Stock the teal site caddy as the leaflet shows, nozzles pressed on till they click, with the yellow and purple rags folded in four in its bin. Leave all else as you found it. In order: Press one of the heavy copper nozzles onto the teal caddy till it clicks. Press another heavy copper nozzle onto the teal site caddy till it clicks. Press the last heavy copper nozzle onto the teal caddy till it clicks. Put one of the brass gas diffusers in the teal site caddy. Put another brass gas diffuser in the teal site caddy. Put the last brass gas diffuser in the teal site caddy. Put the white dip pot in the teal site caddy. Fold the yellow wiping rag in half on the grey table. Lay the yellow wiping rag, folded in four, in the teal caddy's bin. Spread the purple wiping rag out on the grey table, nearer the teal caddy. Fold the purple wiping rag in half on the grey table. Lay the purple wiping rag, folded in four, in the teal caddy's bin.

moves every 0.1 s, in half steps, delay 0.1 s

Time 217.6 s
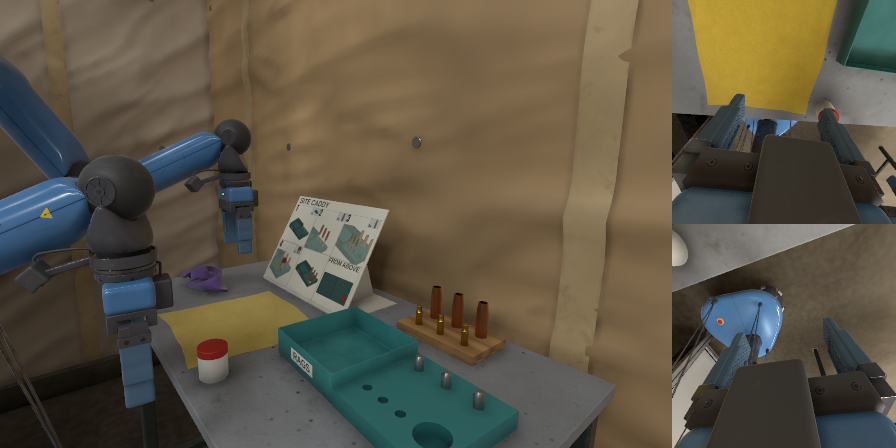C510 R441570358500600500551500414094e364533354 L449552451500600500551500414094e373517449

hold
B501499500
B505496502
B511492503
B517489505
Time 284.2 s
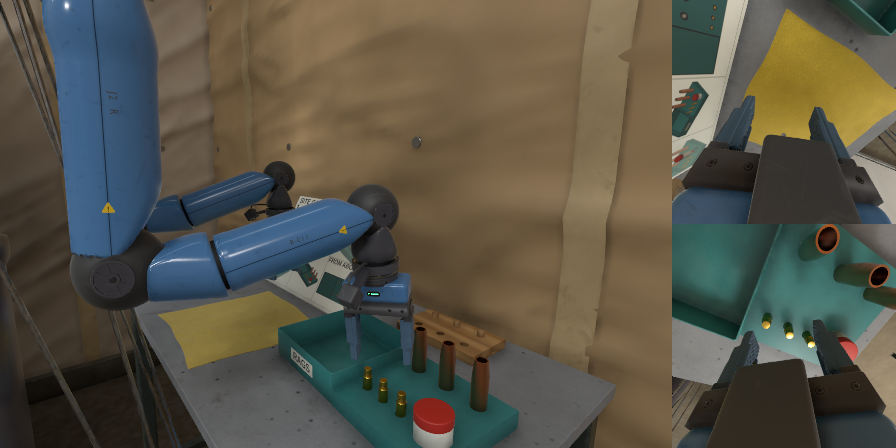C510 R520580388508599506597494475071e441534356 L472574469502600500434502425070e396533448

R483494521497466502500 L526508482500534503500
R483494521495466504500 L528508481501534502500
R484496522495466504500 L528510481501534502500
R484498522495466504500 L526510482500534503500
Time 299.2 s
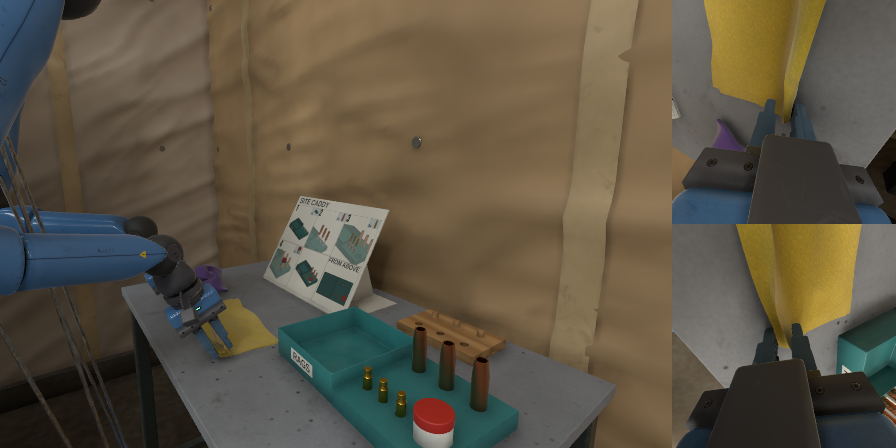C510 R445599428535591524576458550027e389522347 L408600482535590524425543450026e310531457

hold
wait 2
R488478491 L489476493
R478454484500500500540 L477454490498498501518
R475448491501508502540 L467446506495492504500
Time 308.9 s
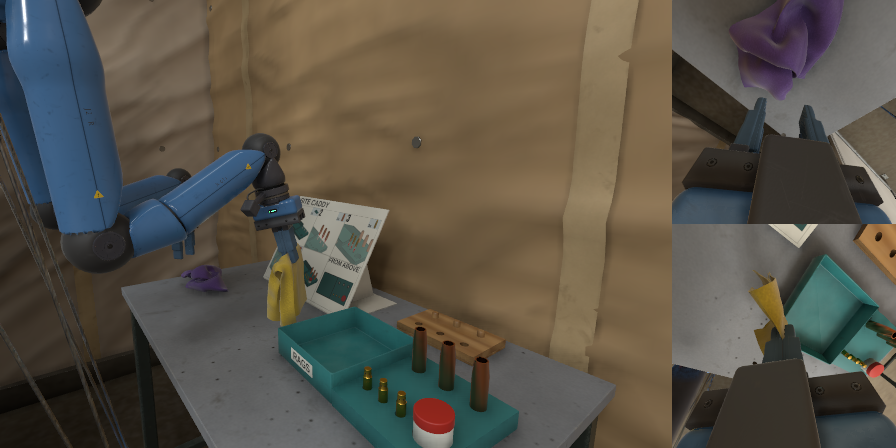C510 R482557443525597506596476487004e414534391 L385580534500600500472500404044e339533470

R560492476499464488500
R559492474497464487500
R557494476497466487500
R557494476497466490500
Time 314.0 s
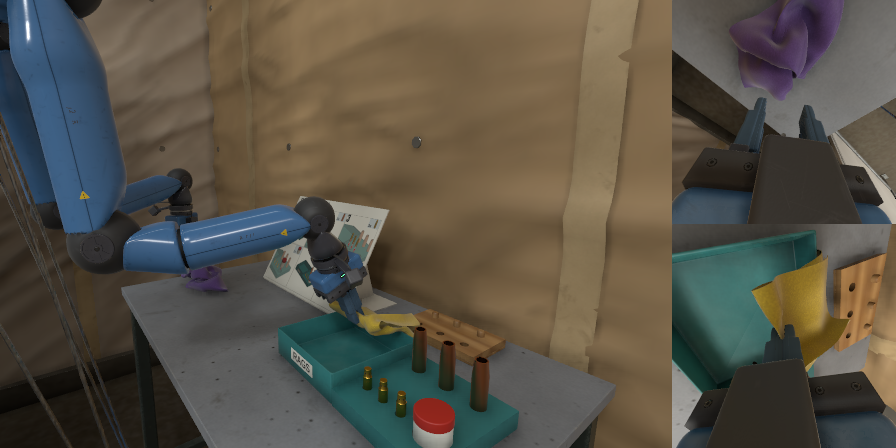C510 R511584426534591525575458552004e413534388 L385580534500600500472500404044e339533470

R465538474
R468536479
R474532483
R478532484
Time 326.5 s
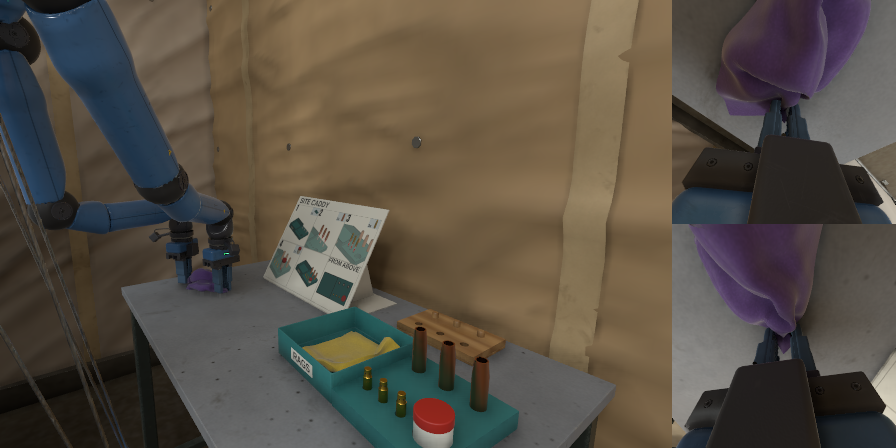C510 R419602518500600500562500579020e414515443 L384600534500600500474500403011e338533470

hold
R500500500500500500497 L500500500500500500497
hold
R500500500500500500497
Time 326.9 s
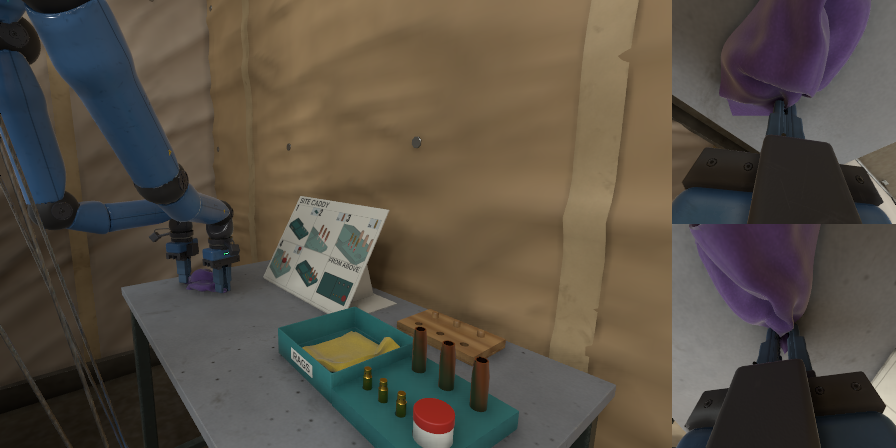C510 R419602518500600500562500579014e414515443 L384600534500600500474500403003e338533470

hold
R500500500500500500497
hold
R500500500500500500497
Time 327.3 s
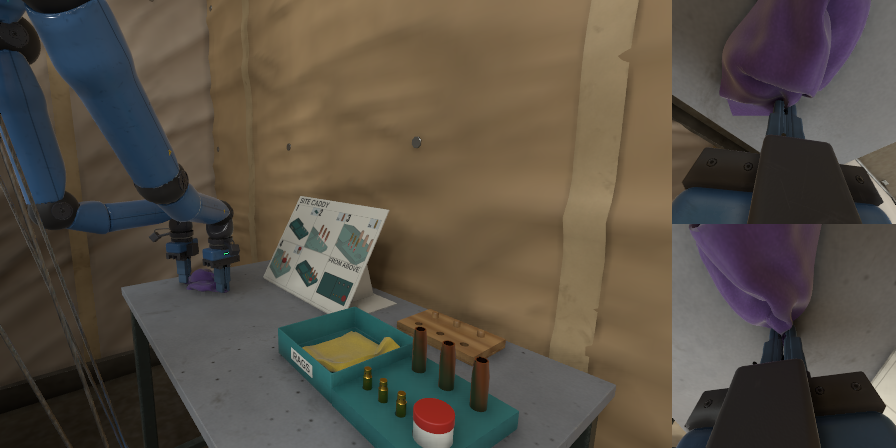C510 R419602518500600500562500579007e414515443 L384600534500600500474500403003e338533470

hold
hold
hold
hold
R500500500500500500506
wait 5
R505472496500494500500 L494472502500506500500
R512442493502488499500 L489444506500512500500
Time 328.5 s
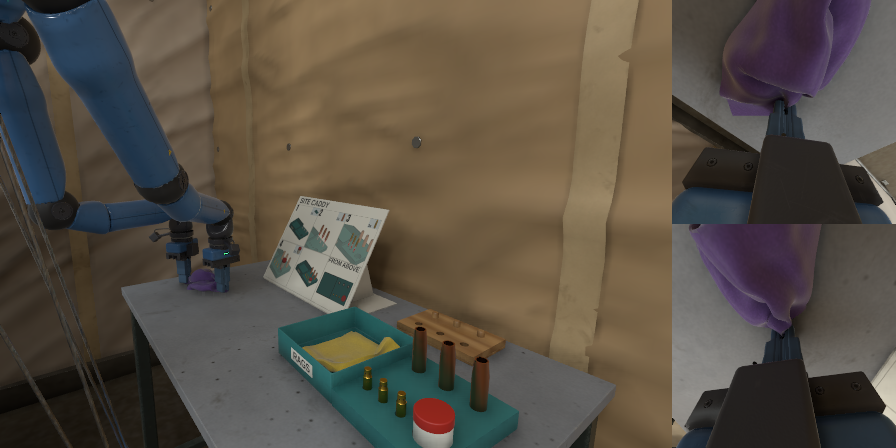C510 R419599518500600500560500580004e414516442 L384598535500600500472500404003e338534469

R521422488502486499500 L492426506500516500500
R529414482500486500500 L498418507500520500500
R540418476500488500500 L516422508502528499500
R547428473500494497500 L535432508502532499500
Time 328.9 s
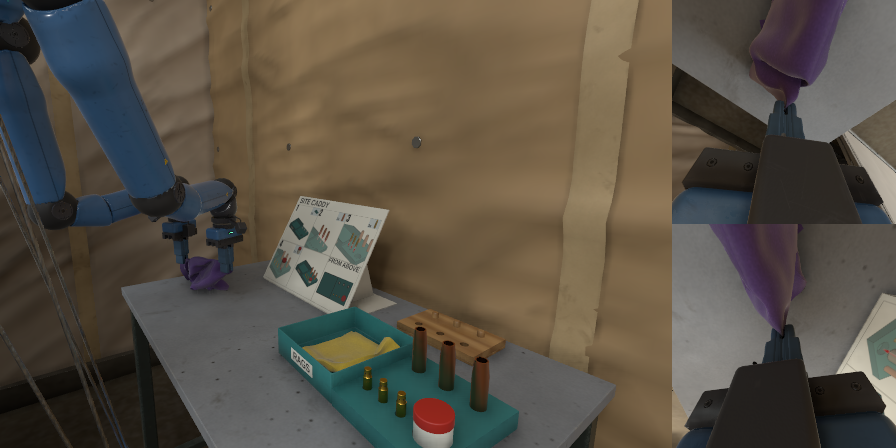C510 R425582514500600501552499585004e416521434 L384581536501600501457501410003e339533471

R555432470500506497500 L547436509502528499500
R557430466502516499500 L556432510503524498500
R557428463502520499500 L559430507505522496500
R557428463503522498500 L559428507508520494500
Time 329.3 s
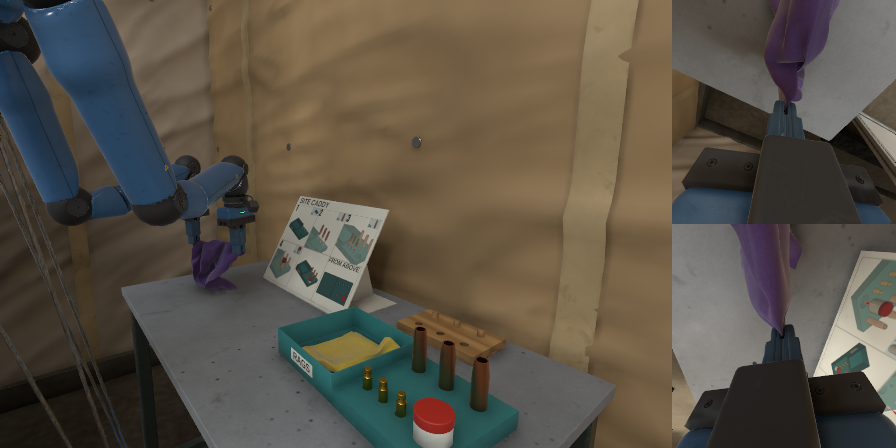C510 R439564506502600504561496579004e419524428 L397564538503600504439505421003e345531477

R556430461506522495500 L557430508511520491500
R552432462511520494500 L557432508514520489500
R548434465517520492500 L555436508515518486500
R544438465521520491500 L555438508513518487500
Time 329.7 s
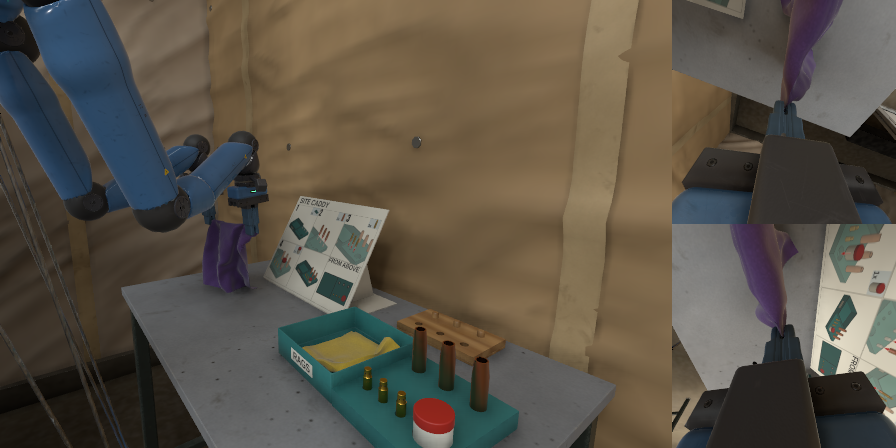C510 R449551499507599512571487569004e422526423 L408551540512599512430517431003e352529482

R544438465525518490500 L557438508513520487500
R547436466525520490500 L563436509513520490500
R548438470523522490500 L570438511511520491500
R547442476518522491500 L576442516508522494500
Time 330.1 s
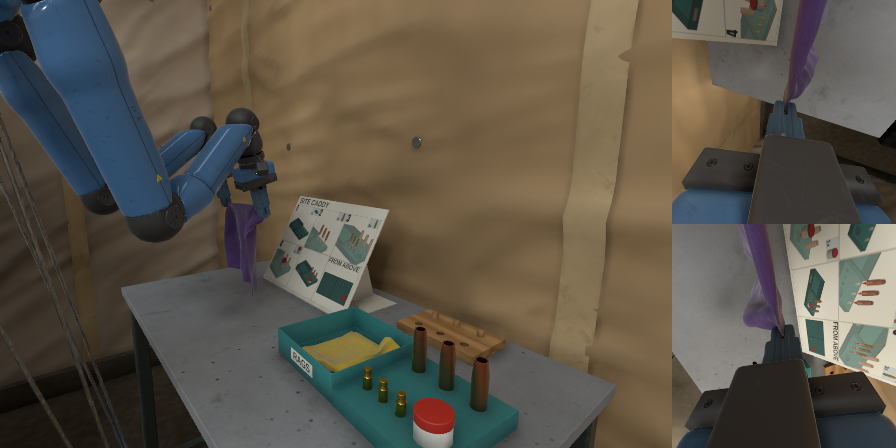C510 R459537491517594528579470554004e423529416 L423537542522596518422528444003e360525487

R546450484514524492500 L582450520503522498500
R545458490511524491500 L582456520500522500500
R536468494508520494500 L569466517498518501500
R525476496506514495500 L548476513498512504500
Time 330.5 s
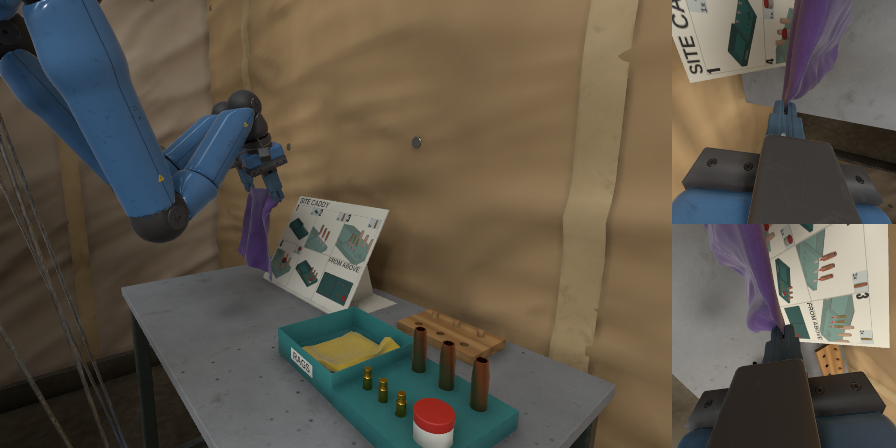C510 R469527489528590533585461535004e425528416 L441527546525596515414528459003e374516495

R513486497503508498500 L523488507500506503500
R503494498
L497500500
hold
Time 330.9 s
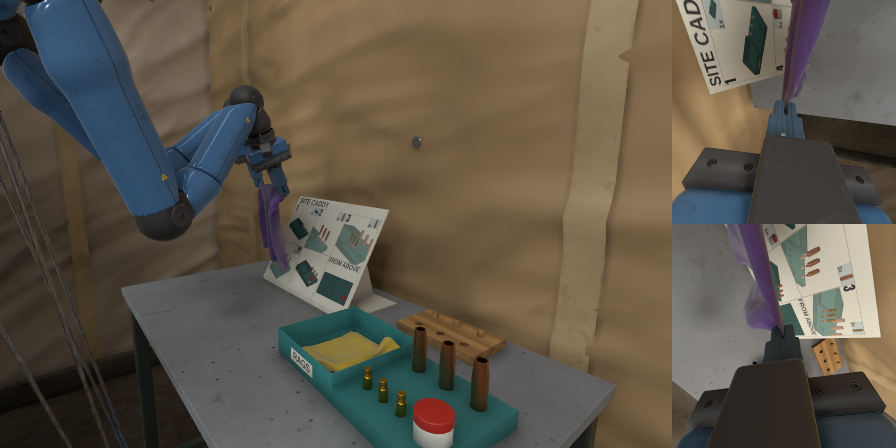C510 R470526488529590533585460533004e426528417 L443526546524596514413528460003e377513496

hold
L498502504500500500500
hold
L498500501
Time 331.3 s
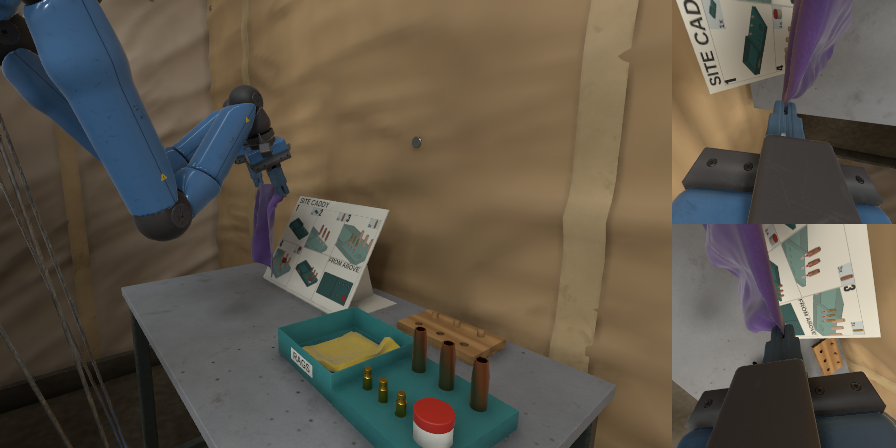C510 R470526489529590533585460533004e426528417 L443526546525596514413528460003e377513497

R495508497497500500500 L495510497
R487530490491500502500 L485532491498500501500
R479554483487502505500 L479554486497500502500
R474568480483502508500 L472570481497500505500
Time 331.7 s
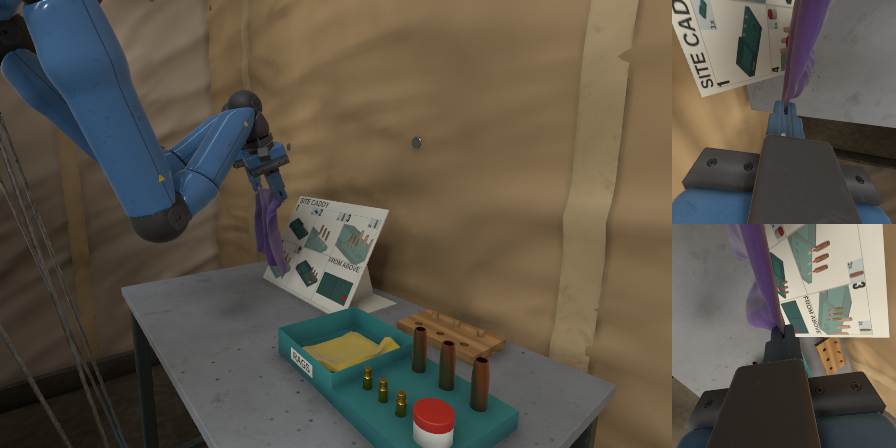C510 R467533487528592528586463535004e424529415 L441532544524596512412527460003e373517494

R467572475479500509500 L467576477495500507500
R464572470480500510500 L465574474493500508500
R460572468482502509500 L462570471495500507500
R457570468485502507500 L461568470498502501500
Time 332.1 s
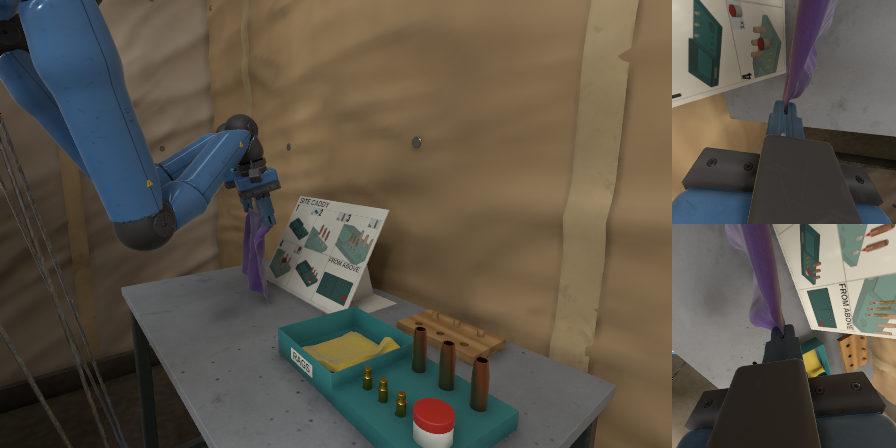C510 R459549481521597514589475539004e419531408 L433549539519598508411521459003e365523488

R457564468490502503500 L458566469502502496500
R456564466496502498500 L458564469503502495500
R456564466501502494500 L461562470502502496500
R456562466502502496500 L461562470502502496500
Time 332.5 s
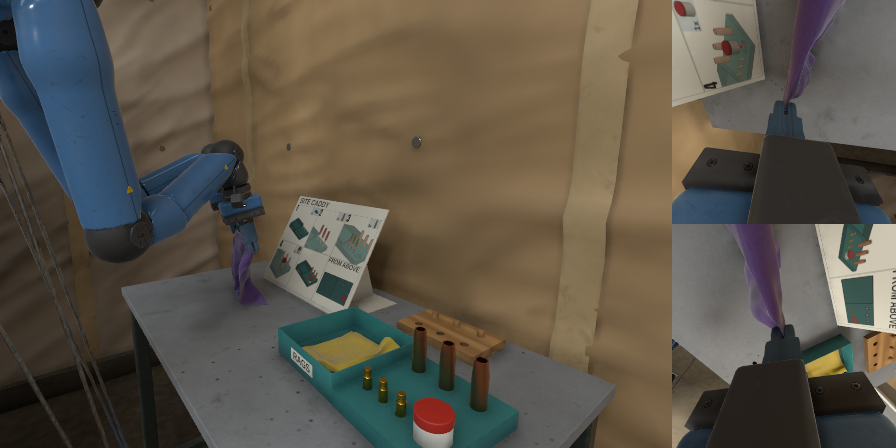C510 R448565473523597510589476539004e413534397 L424565531522597509411524461003e353530478

R454560465502502496500 L458560469502502496500
R453556463 L456558466502502499500
R450552463502502499500 L454554465502502499500
R450550463500504500500 L454550465502502499500
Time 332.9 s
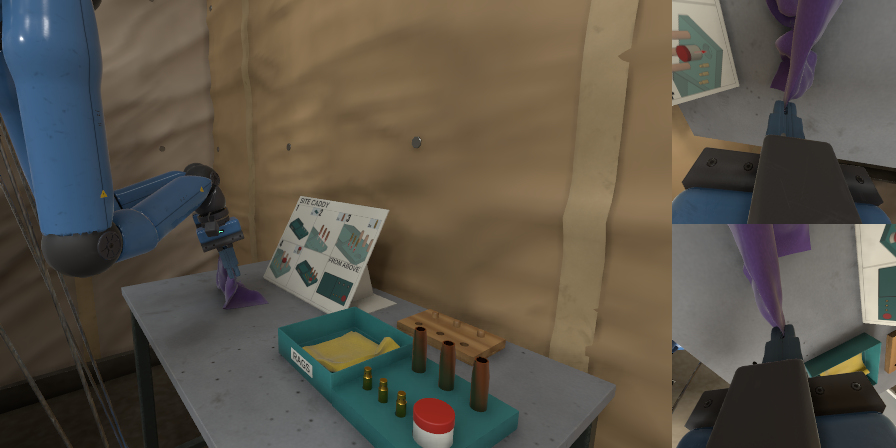C510 R439576466524596510589473537004e409534383 L415577524524597510411526463003e340533468

R450548463 L456546466500502500500
R452546464 L456546466
R454544465501502502500 L457544468500502500500
R456542466 L458542469
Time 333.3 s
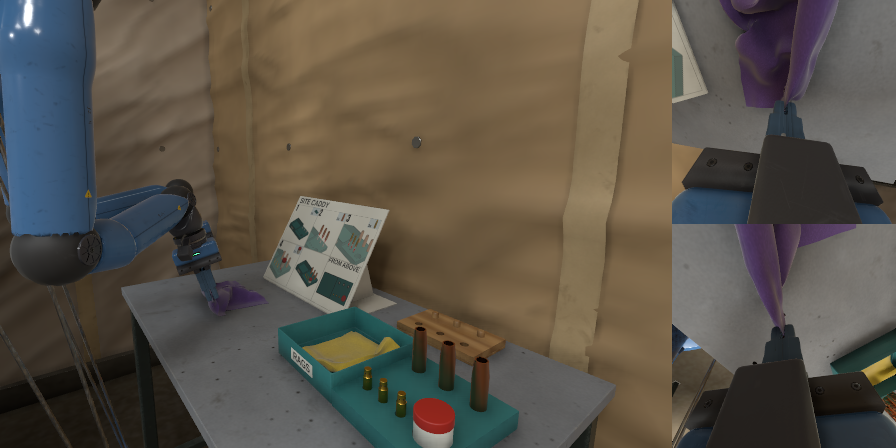C510 R429587458525596510589473536004e409533373 L405587517525597509410526464003e330534460

R457542468 L461542470501502502500
R458540469498502501500 L461540470
R459538471 L463536473500502500500
R463534473 L467532477
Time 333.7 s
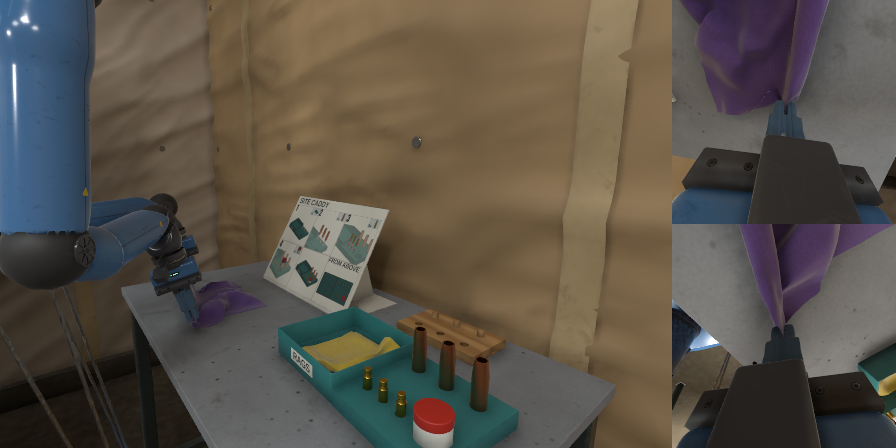C510 R418597450525596509590474535004e412532367 L396597510524597509410526465003e322533453

R474524480 L475526481
R487512490 L487514490
hold
hold
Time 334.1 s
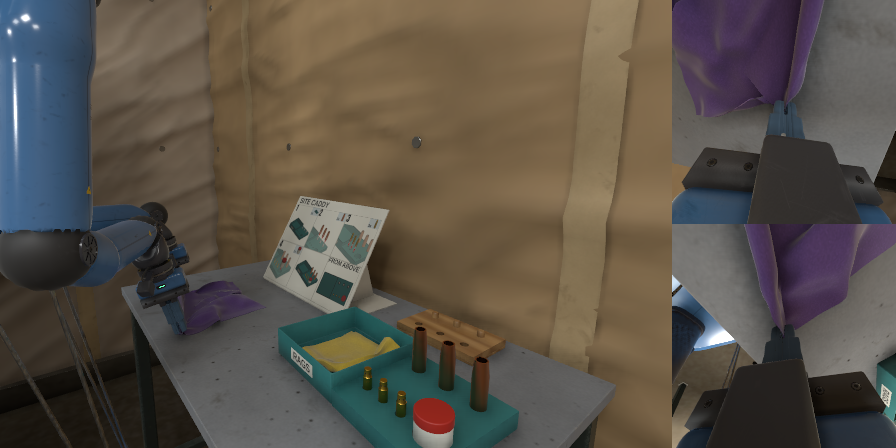C510 R416599448524597509590474535004e414531365 L393599508524597509410526465003e320533450

R500500500500502500500
R500498500500502500531 L500498500500500500532
R500498500500500500500
hold
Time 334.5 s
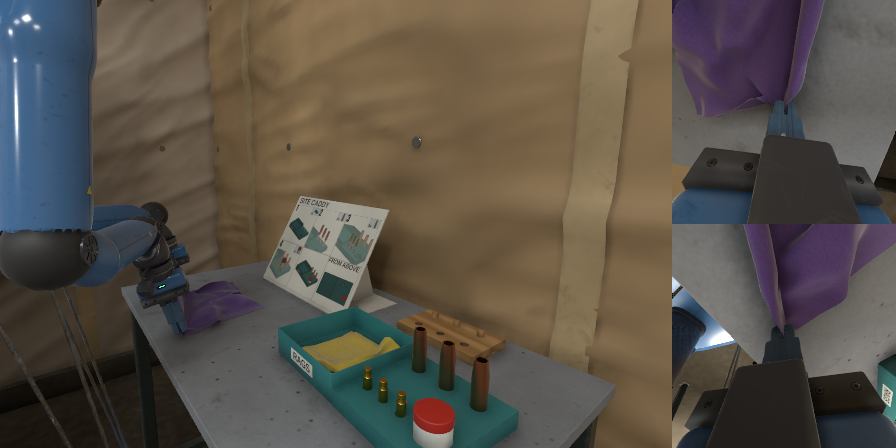C510 R416599449524597509590474534004e414531365 L393599508524597509410526465008e320533450

hold
hold
hold
L500500500
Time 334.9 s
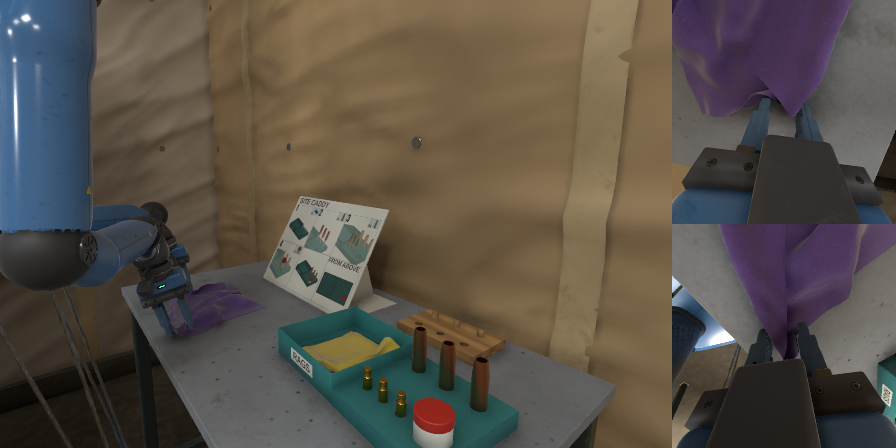C510 R416599449524597509590474534035e414531365 L393599508524597509410526465035e320533450

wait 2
L500500500
R500498500500500500513 L500498500500500500513
R501480502 L501480502
R504456505500496500500 L505456503501502502500
R514458522497486502500 L522456516499512506500
R528476539494474505500 L542470528499524511500
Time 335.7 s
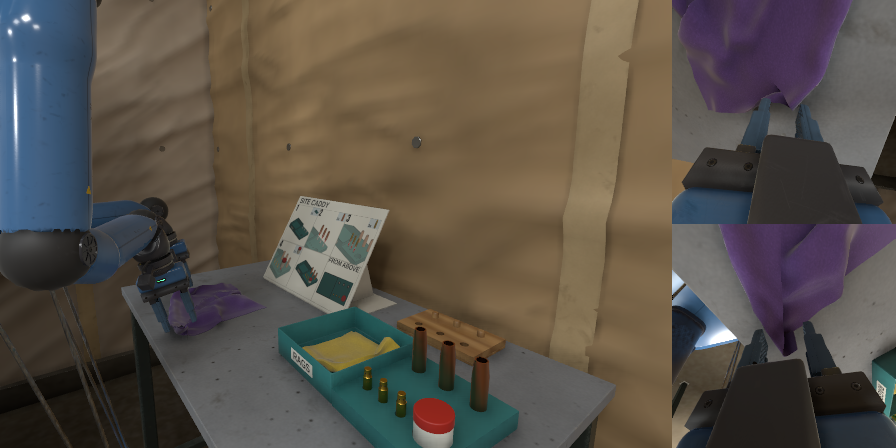C510 R417592451523597510589475539048e413532366 L395592509523597508408524469048e322533452

R538488549492466506500 L554482539498528514500
R541490552492464506500 L559484543498530517500
R539490553494464505500 L558484541498532517500
R538490552494464505500 L556484540500532516500
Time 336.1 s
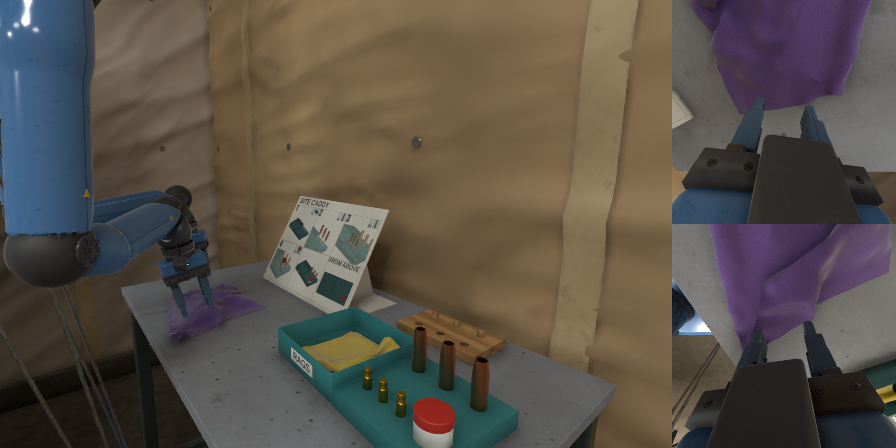C510 R425590460516598509578481560048e409534377 L406589517514599503402514488048e338534466

R537490547494464505500 L555484538498530514500
R537490547494464505500 L552484538498528514500
R538490549492466503500 L543486532499524511500
R538490549494466505500 L531490524499518508500
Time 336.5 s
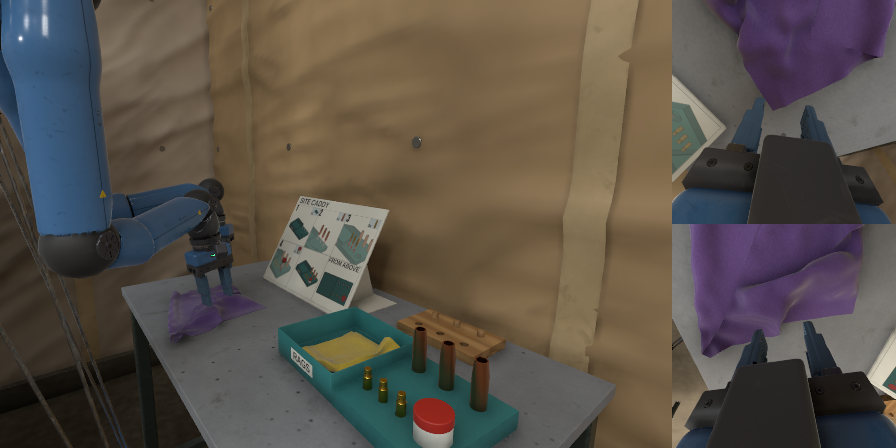C510 R433588471510599508559488580048e411534391 L418586525503600500401503510048e354530478

R538490549492464506500 L518494514501510504500
R538490549492464506500
R537490547494466505500
R536490546494466505500
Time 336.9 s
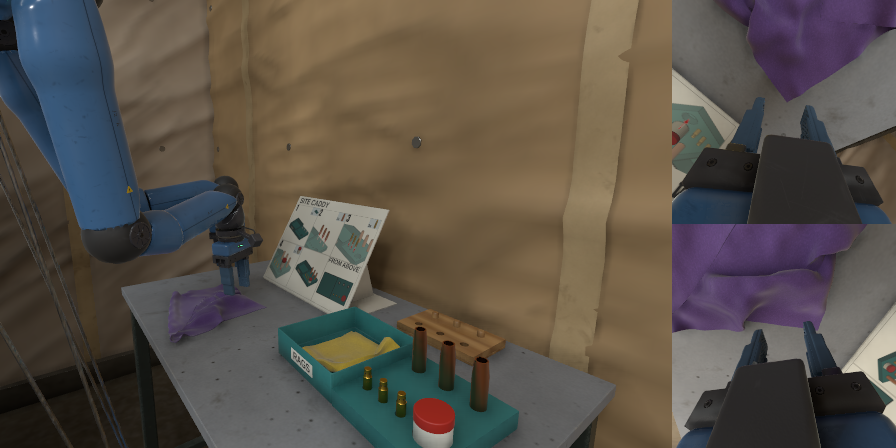C510 R442586482503600504536495593048e416532406 L421585528500600500401500517048e357528480

R530492538495472504500
R524494527497480502500
R512496516498488501500
hold
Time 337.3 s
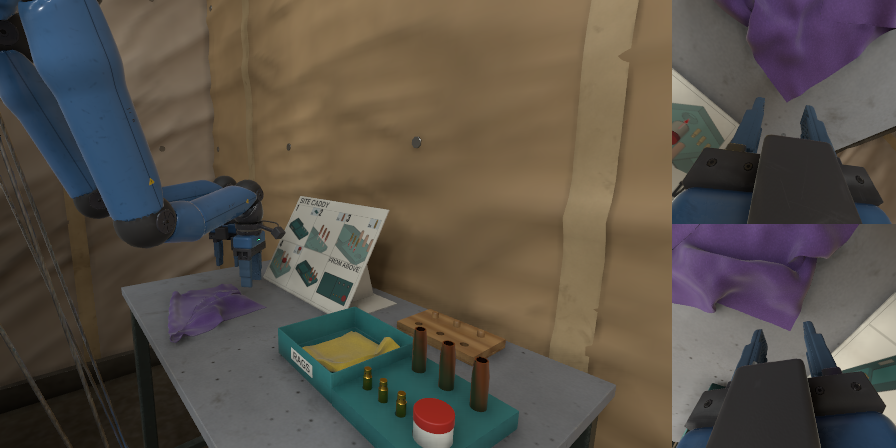C510 R448585490500600500517500598048e421529415 L421585528500600500401500517048e357528480

hold
hold
L500500500
hold
